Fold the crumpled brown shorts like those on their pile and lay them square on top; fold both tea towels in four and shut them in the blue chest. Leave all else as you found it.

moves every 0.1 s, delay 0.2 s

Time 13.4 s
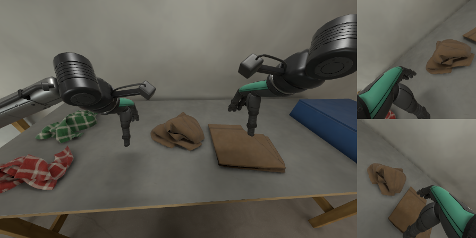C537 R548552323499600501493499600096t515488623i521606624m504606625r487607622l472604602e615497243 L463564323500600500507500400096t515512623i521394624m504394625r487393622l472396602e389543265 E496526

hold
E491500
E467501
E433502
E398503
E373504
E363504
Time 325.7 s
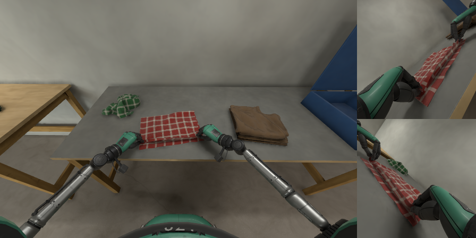C545 R530636353462582543446443562000t519545624i522555627m505542622r488547622l472549609e594594243 L449636344528582550460558429000t514455624i522451625m505450627r488453622l472451610e400591225 E500542

Rt496482500i500512499m499523503r500519501l500517500 Lt499519501i499485500m498487499r500481501l500483500
Rt495479501i500513499m499520502r501512500l501511499 Lt501522502i499484500m499488500r500488500l501487499
Rt498486501i499508499m500510500r500506500l501506499 Lt501516501m499489499r500494499l501495499
Rt499496500i500501499m500502500 Lt500505500i499496500m499496500
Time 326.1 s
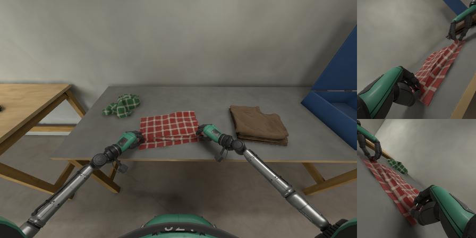C545 R530636353463582543446443562019t516531624i521566626m504564625r488566622l472566610e594594243 L448636344528582550460557429017t515469624i522437625m505437625r487434622l472433610e400591225 E500542

Ri500498500 Lt500499500i500501500
R502499497 L499499497
R505499492 L496499491t500494500i500502500r500504500l500504500
R508499488 L494499486t500499500i499500500m500501500r501500500l500500499
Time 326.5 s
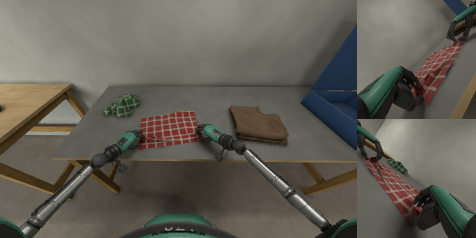C545 R530636353462582543446443562025t515527624i521567626m504566625r487567622l472568609e595594242 L448636343528582550460557429025t515474624i521433625m504433625r487433621l472431609e400591225 E500542

R509499486 L494498485r500499500l500499500
R509498487i500498499m500501500r500499500l500499500 L494498485
R509499487t501504499i500496499m500499500r500494500l500495500 L494499486
R508494488t500500501i499500500m500500501r500501500l500501500 L494494487i501500500
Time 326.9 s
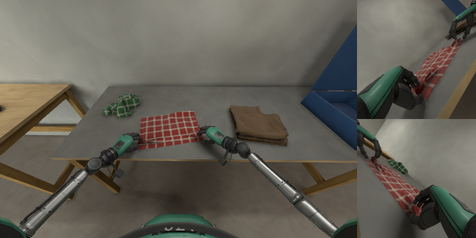C545 R534636348463582543446443562025t515527624i521566625m504566625r487567622l472568609e598593238 L446636338527582551460558429023t515472624i520434625m504434625r488433621l472431609e398589220 E500542

R507484490t501502500i500499500m500499500r500497500l500497500 L494484489
R506476492t500499501i500502501r500503500l500503500 L494476491e487486490
R506474493t500499500 L495474491e492489489
R504479495m500501500 L496479493
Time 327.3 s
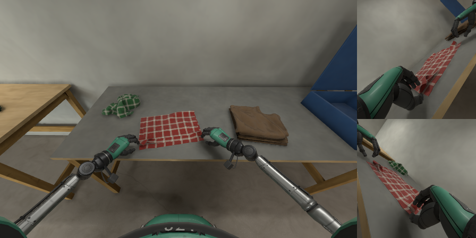C545 R537630344463582543446443562022t515528624i521565625m504566625r487564622l472566609e603589234 L443630333527582551460558429024t515472624i521434625m504434625r487433621l472431609e394584215 E500542

R502488497 L498488497
R500497499
hold
hold
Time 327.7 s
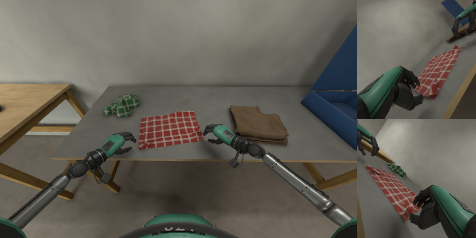C545 R538625342463582543446443562025t515527624i521566626m504567625r487566622l472569609e607585233 L442625331527582550460557429024t515472624i521434625m504434625r487433621l472431609e393582212 E500542

hold
R498501502499503499500t500503500i500496499m500498500r500496500l500497500 L503500502498500500500t500498500i500503500m500503500r500503500l500504500
R496500505498506499500t500504499m500499500l500496500e498502504 L507500505497500501500t500496500i500505500m500505500r500505500l500506500e504506506
R493498510496510499500t501516496i500491498m500496499e481517498 L510499509495500503500t500496500i500505500m500505500e512514508
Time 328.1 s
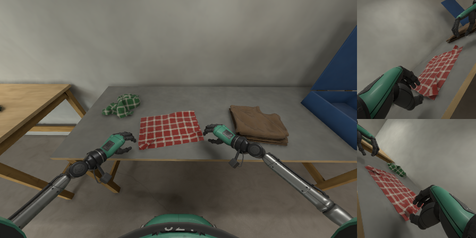C545 R538625342463582543447443563024t515527624i521565626m504566625r487566622l472568609e607585234 L442625331528582550460557428023t515472624i521434625m504434625r487433621l472432610e393583213 E500542

R492498512495513499500t500502500i500499500m500497500e459534490 L513500510494500504500t500496500i500506500m500505500r500505500l501506500e519520509
R493499513494517498500t501509498i500496499m500497499e445540488 L513500510493500504500t500496500i500506500m500505500r500505500l501506500e521521511
R495501512494517498500t500494502i500503501m500500501e443535491 L513500509493500504500i500506500m500505500r500505500l500506500e518518513
R495500512494517497500t501503499i500497499m500499499e444528496 L511499508493500504500t500496500i500506500m500506500r500505500l500506500e515514515
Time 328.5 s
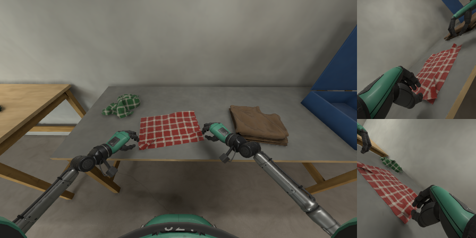C545 R535625347472586543458449575011t515536623i521560625m504563625r487562622l472565609e594596231 L447625335524587543457549424011t515467624i521441626m504441626r487440622l473440610e399589217 E500542

R495501511494517497500t499494502i500503501m500500501 L511500507493500504500t500496500i500506500m500506500r500505500l500506500
R495500510494517497500 L510501506493500504500t500496500m500505499r500505500
R495500509494516498500e457510505 L509501506493501504500t500496500r500505500
R495500509494516498500e468505509 L507502505493501504500t500496500m500502500r500503500
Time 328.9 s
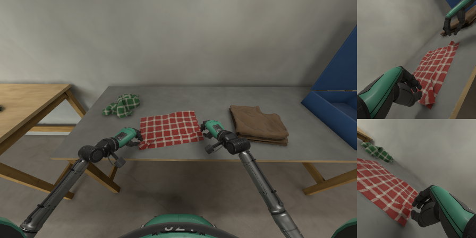C545 R533625351484590540475457587014t515533624i521561625m504563625r487562622l472565609e572605231 L452625338519592534455539420000t515463624i521448626m504448625r487446622l472447610e404594223 E500542

R496500508494516498500e475503512 L507502504493500504500t500496500
R497500508494516497500e479501513 L506502504493500504500t500496499i499503499m500501500
R497501507494516497500e482500515 L505503503493500504500t502484494i499510496m501504498
R497500507494516498500e485499516 L503503503493500504500t503473487i498516493m501507496
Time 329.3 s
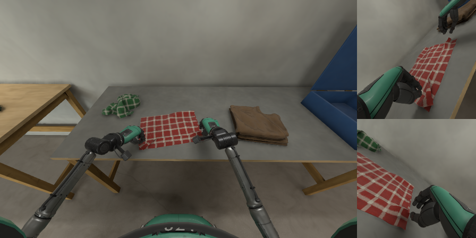C545 R532625354495594534495465594016t515532624i521562625m504563626r487562622l472565609e561606235 L454627339514596524452528416000t515459624i521448626m504450625r487449622l473447610e407596229 E500542

R497503505494515498500e490498517 L502505501493500504500t503479490i499513494m501505497
R499509505496510499500e501498513 L500511500t502489496i498508497m500503499
R500516504e511498509 L500518498498500501500t501500500i498502499m499500500
R500522502e517499505 L499523495t500502500i498502499
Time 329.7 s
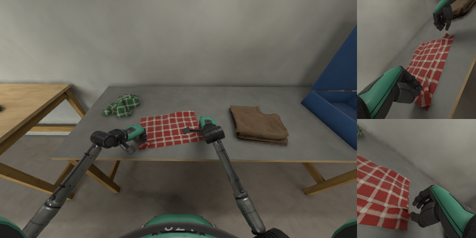C545 R531627356503596528512472595016t515532624i521562625m504563626r487562622l472565609e557606241 L455629340509598516451518415000t515455623i523449626m505451625r487449622l473447610e408597234 E500542

R500522501e517498504 L497521494i500502499
R500518501e514498504 L495518494
R500512501e510498503 L494512495t501492497i499508497m501502499r500504500l500504500
R500506500e506499502 L496506497t503478490i498515494m501506497
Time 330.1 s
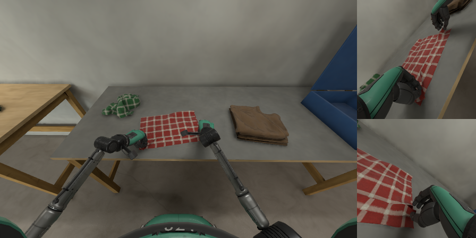C545 R531635357503596527513473595016t515532624i521562625m504563626r487562622l472565609e563605243 L454638337509599515451517414000t514458623i522449626m503451625r487449622l473447610e408597231 E500542

Re502499501 Lt505467481i497522489m501509495
R500500500 Lt505468481m501509495
Lt506472484i494518491
Li497518490
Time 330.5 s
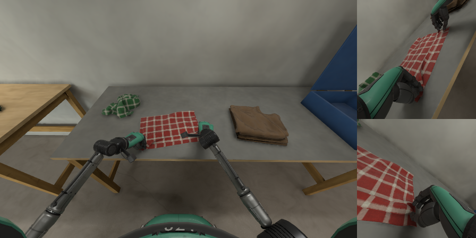C545 R531637357503596527513473595016t515532624i521562625m504563626r487562622l472565609e565605244 L453639337509598515451518415000t513450620i522454624m503451624r487453622l472451610e408597230 E500542

Li497519490
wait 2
R500496498t500497500i500503500m500503500r500503500l501503500e504500501
R500493497t500493500i500507500m500507500r500507500l501507500e509499501
R501491496e511498502
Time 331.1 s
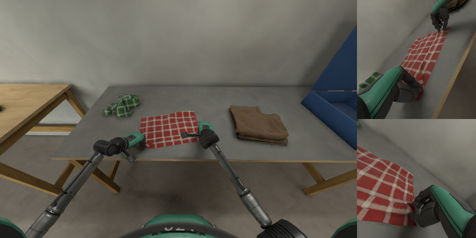C545 R531637357503596527513473595016t515531624i521562625m504563626r487563622l472565609e565605244 L453639337508598515451518414000t514450621i522453624m505450625r487453622l472451610e408597230 E500542

R501490496l500504500e510497502
R501490496e507498501
R500491497e504499500
R500495498
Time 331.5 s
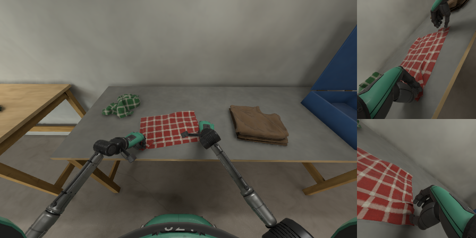C545 R531633356503596527513473595029t515525624i521569625m504569626r487569622l473571609e569604244 L453639337508598515451518414000t514450621i522453624m505450625r487453622l472451610e408597230 E500542

hold
hold
hold
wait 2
R500500501
